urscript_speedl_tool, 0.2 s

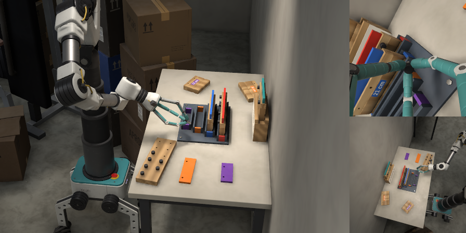R 47 1275 1814, 86 50 -11, -50 86 5, 10, tips 0 -10 198, 11 6 199, -10 6 199. Base. Camera 1381, 0 57 82, 100 0 0

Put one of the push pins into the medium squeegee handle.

speedl(in_tool([-0.115, -0.021, 0.115, 0.89, 0.01, 0.02]), a=5)
rq_move(255)
set_thumb([0.000, 0.000, 0.000])
set_index([0.000, 0.000, 0.000])
set_middle([0.000, 0.000, 0.000])
set_base([0.000, 0.000, 0.00])
